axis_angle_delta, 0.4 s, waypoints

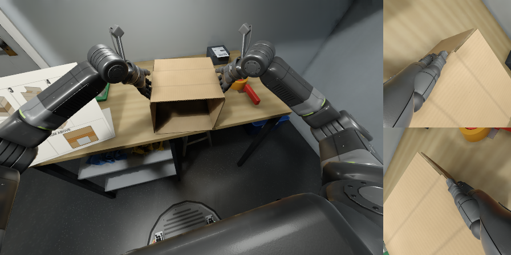R 537 -199 191, 43 81 -39, 42 -56 -71, 30, tips 56 104 74, 27 144 96, 4 154 101, -18 145 97, -40 123 85. L 562 -56 194, 12 -91 -40, -59 -39 71, 30, tips 55 -104 74, 27 -144 96, 4 -154 101, -18 -146 96, -41 -125 83. Base. Head -16 52. Camera 89 -22 539, 56 -17 -81, -27 -96 1

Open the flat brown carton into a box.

right position: -0.1 0.4 0.2; rotation: 0.79 0.07 0.61 1.8; gripper: 1.2; thumb: -0.6 0.2 0.0; index: 0.0 -1.1 1.0; middle: 0.0 -0.1 0.1; ring: 0.0 0.0 0.1; little: 0.0 0.0 0.0
left position: -0.3 -0.3 -0.8; rotation: -0.77 0.41 -0.49 2.3; gripper: 2.7; thumb: 0.0 0.0 0.0; index: 0.0 0.0 0.0; middle: -0.1 0.7 0.7; ring: -0.1 0.3 0.3; little: 0.1 0.1 0.1
base: 0.0 0.0 0.0
